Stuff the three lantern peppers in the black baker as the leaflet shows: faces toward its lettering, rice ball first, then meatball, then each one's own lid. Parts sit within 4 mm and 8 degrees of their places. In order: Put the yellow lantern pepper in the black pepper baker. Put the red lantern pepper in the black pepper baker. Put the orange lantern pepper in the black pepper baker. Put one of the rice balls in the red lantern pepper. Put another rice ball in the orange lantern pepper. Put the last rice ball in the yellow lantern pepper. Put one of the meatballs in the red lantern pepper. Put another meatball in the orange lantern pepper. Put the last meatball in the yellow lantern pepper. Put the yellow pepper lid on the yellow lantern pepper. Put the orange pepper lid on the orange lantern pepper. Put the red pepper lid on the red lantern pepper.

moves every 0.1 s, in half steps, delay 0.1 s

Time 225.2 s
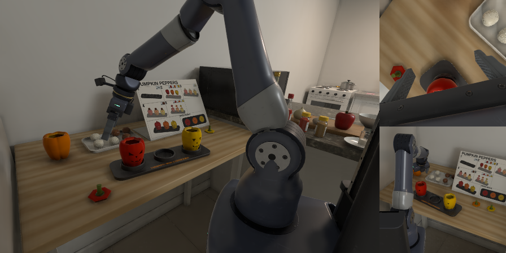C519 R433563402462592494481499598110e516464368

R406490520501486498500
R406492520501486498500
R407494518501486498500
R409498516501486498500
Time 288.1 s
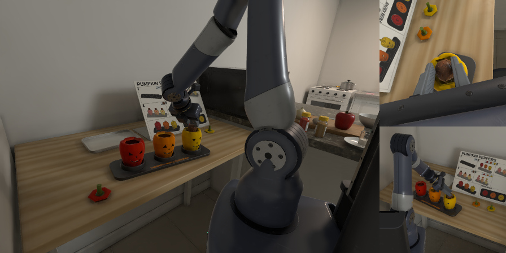C519 R509563434532570563590499455031e532457362

R500522500
R501518498
R500510500
hold
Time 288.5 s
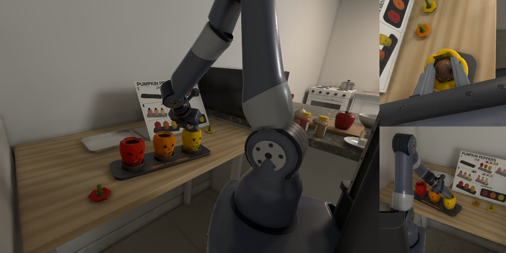C519 R509568434532570564590500456031e529458365

hold
hold
R502500501500500500510
R502500499500500500504
R501498498
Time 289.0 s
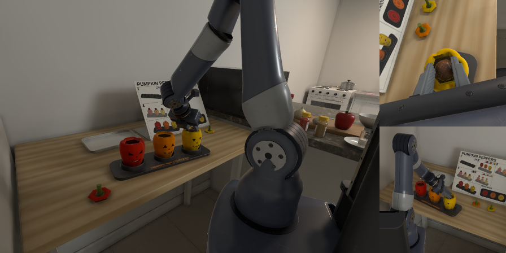C519 R508568434532570564590500456035e528459365

R500494500
R502488501
R502478501
R500478500
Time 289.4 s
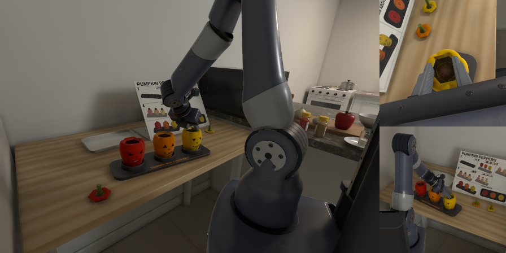C519 R509567434532570564590499456035e530458364

hold
hold
R502500501
hold
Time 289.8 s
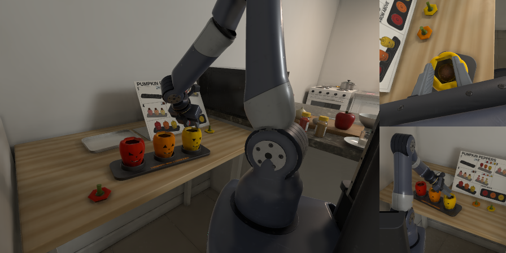C519 R508564434532570564590500456035e531457363

R507492512498498501500
R515480532493496502500
R525480554490494505500
R534492573488494507500
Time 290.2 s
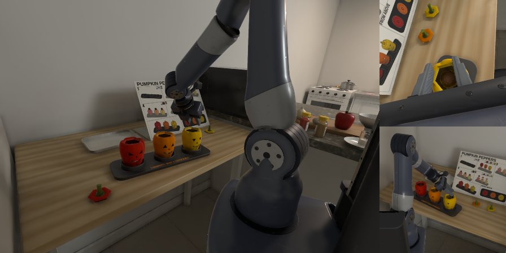C519 R511562439530572562590499457035e534457363

R538504582488492505500
R539510585488490505500
R538512582488490505500
R538514582488490505500
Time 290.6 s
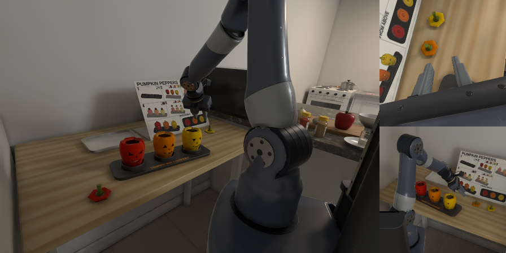C519 R519563457523580556593499463035e537458370

R538516582488488505500
R539518585486486504500
R536518582486484504500
R536522580486484504500
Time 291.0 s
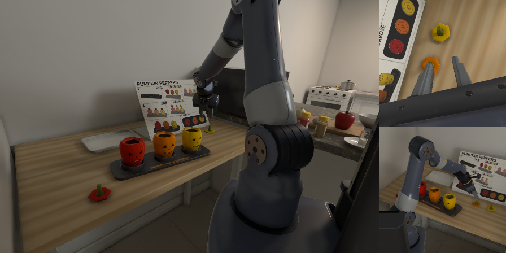C519 R528567475515586549596499472035e539462382

R531526570489486503500
R522528557491486502500
R516524538494488500500
hold
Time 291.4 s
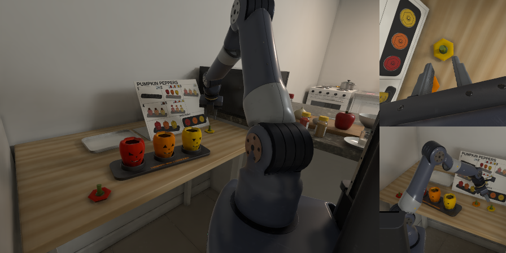C519 R534573489509590542598499483035e542469396

hold
hold
hold
hold
hold
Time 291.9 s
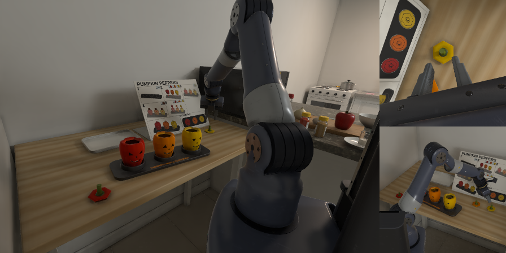C519 R535574490508590542599499484035e542470398

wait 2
R500530513
R503558526
R505564531
R505552525
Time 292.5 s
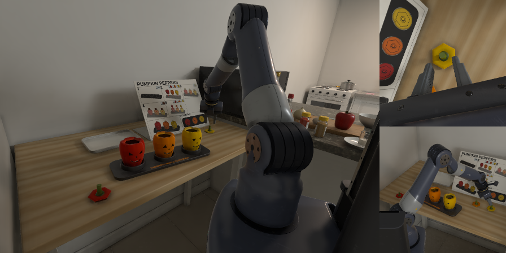C519 R535582494508591541599498484035e542474403

R503540518
R503528511
R502512507
hold
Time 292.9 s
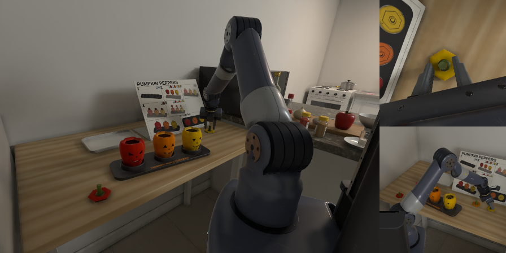C519 R536590498508591542599499484035e541480410

R501498498
hold
R501500498500500500473
hold
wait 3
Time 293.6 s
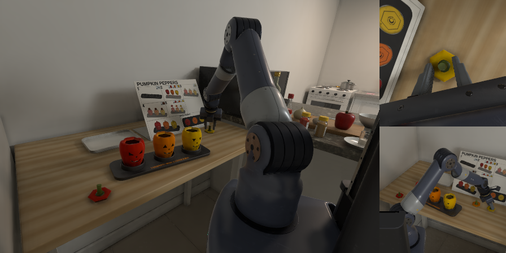C519 R536591498508591542599499484035e541481411

hold
hold
hold
R499492498
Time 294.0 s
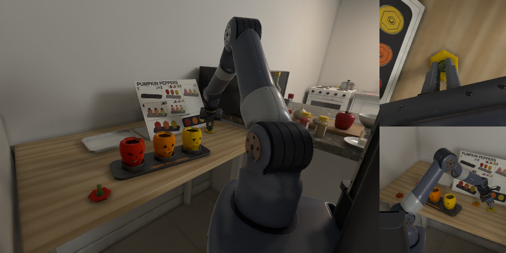C519 R536591498508591542599499484013e541481411

R498468493500500500496
R494442484500498500500
R483428459500492500500
R473428437500488500500
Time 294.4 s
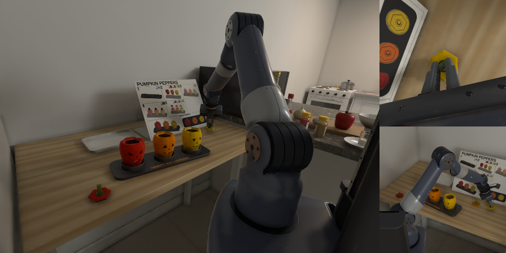C519 R535584496508591542599499484012e542477407

R467436421500488500500
R463444409499486502500
R460454404498484501500
R461462402498482499500
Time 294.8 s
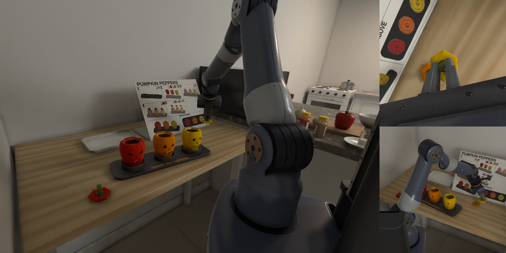C519 R528570480503590543600499494012e542465390

R459464402500480500500
R459464402500480500500
R457466399498478499500
R459472402498478499500
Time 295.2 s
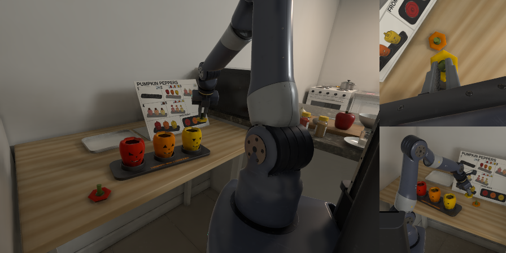C519 R519561459498590543600499508012e544457370

R459480406498478501500
R463490416498478501500
R472508435500482500500
R481522459500488500500
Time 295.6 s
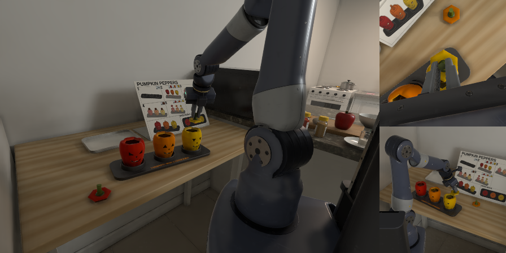C519 R510557439491591542597499525012e548454354

R491520481
R498508493
hold
R500498500500498500500
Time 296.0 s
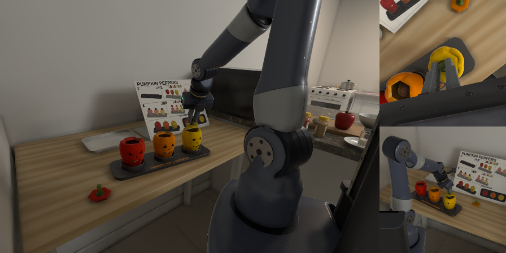C519 R508560433489590541595498530012e549453353

hold
hold
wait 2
R499500502
hold
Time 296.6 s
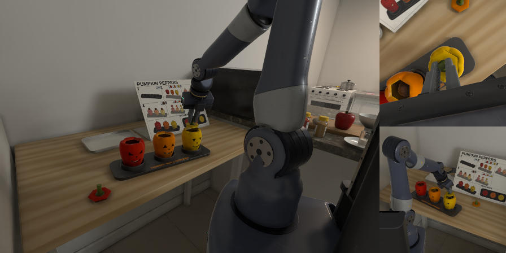C519 R508560433488590541595498531012e549453353

R501502502
hold
R500500500
hold
R500504500
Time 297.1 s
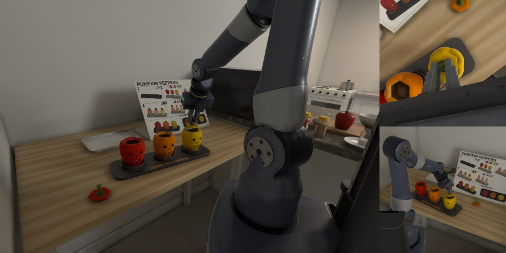C519 R508560433488591541595498531012e549454353

R502516499
R502522499
R501518498
R501512498
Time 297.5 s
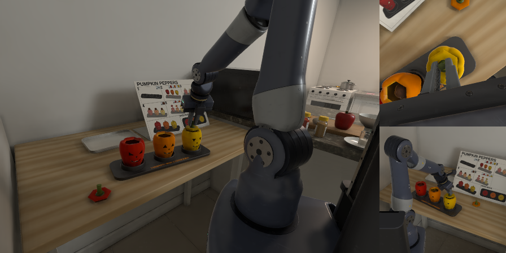C519 R508564433488591541595498531012e548454355

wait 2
R500500500
hold
R500500500500500500522
hold
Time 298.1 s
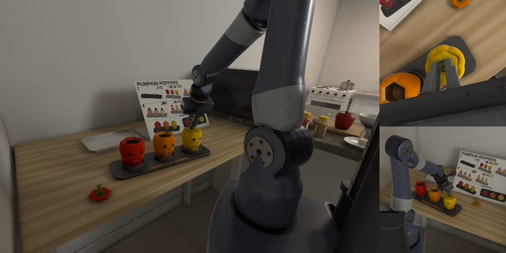C519 R508565433488591541595498531012e547454356

hold
hold
hold
hold
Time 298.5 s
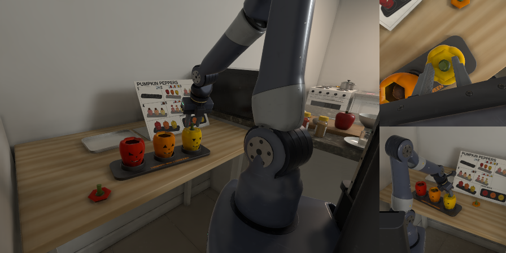C519 R508565433488591541595498531034e547454356

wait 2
R502474513500502500500
R508454530500506500500
R514474558500512500500
R520504586498516499500
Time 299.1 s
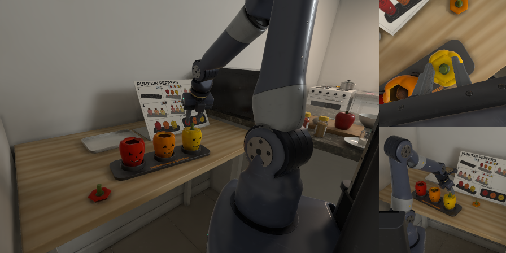C519 R508560436489590541596499529034e548454355

R522526594498516499500
R522532594500514500500
R520538592502514501500
R518542587502512501500
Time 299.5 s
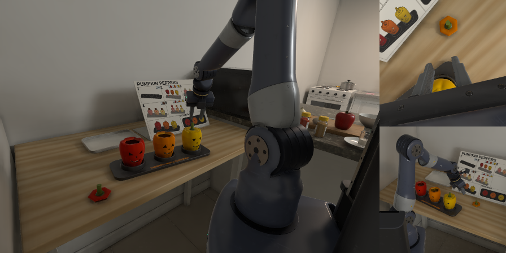C519 R513564455494591541598499518034e542457370

R513544573500510500500
R509538553500506500500
R504524528
R502506509502502501500
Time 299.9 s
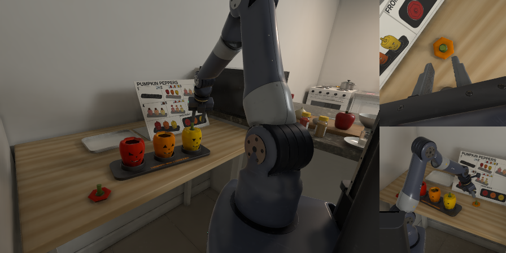C519 R516573471497591541599499510034e539464386

hold
hold
R501500498
hold
R501500498
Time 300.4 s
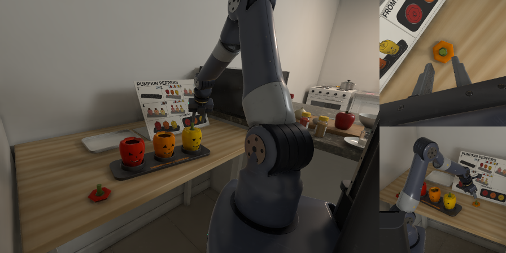C519 R516574473497591542600499510034e539464388

R501498496
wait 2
R500500500
hold
R500516508
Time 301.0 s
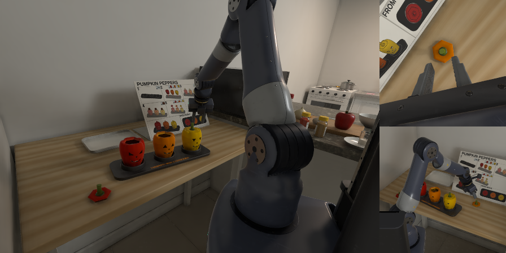C519 R516574472497591542600499510034e539464387

R497544522
R495560530
R496558528
R497546522
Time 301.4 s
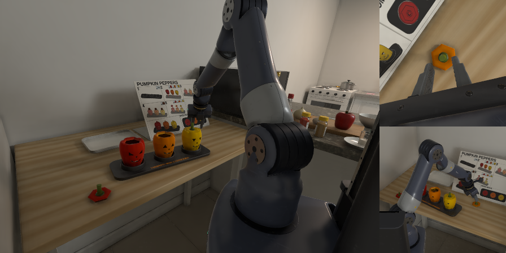C519 R516584477497591541600499510034e536469394

R500534515
R500522508
hold
R500500500
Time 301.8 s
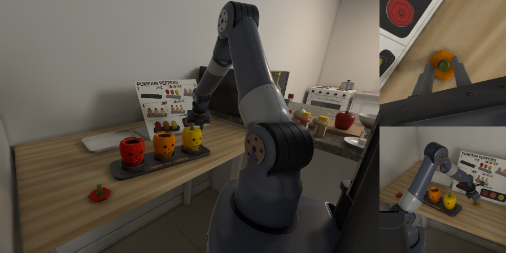C519 R515591480497591541600499510034e535474401

hold
hold
R501500498500500500474
hold
hold
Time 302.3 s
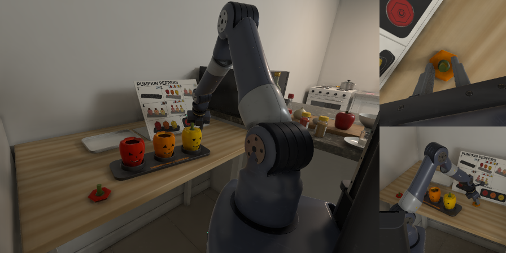C519 R515591480497591541600499510027e535474401

hold
hold
hold
R501482498
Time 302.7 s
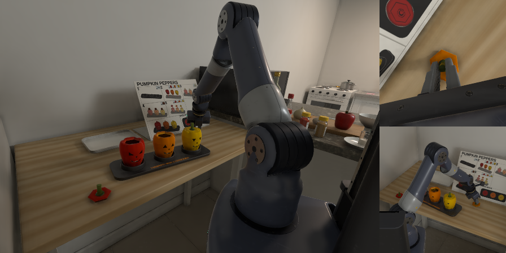C519 R515591480497591541600499510012e535474401

R499454498500504500496
R497428491500508500500
R492410479500508500500
R482408463500508500500
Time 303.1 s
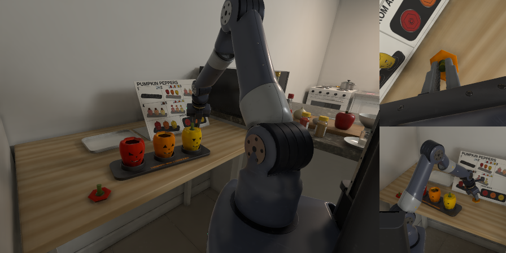C519 R515579479498591542600499506012e536470396

R473416446500506500500
R465430431
R460450419
R454466411498498499500
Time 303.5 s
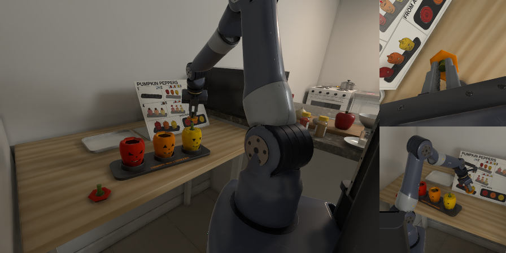C519 R508562466500591542600499503012e537461380

R451480406498496501500
R451490406499494502500
R451492406500492500500
R450494403498490499500
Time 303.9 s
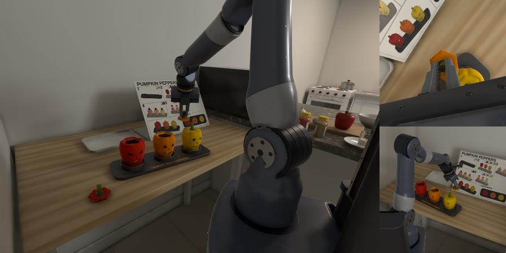C519 R497558446498591542600499506012e539457366

R449496405498490501500
R451498408499490502500
R455504415500488500500
R463512428498490499500
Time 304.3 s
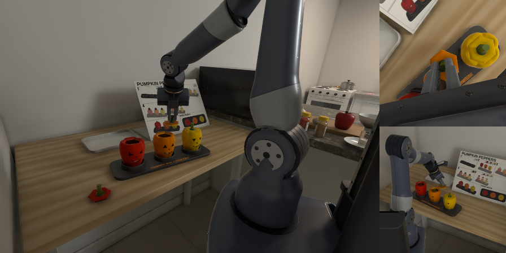C519 R486557426495590542599499513012e541454357

R472520448498492501500
R484518470
R493510488
hold
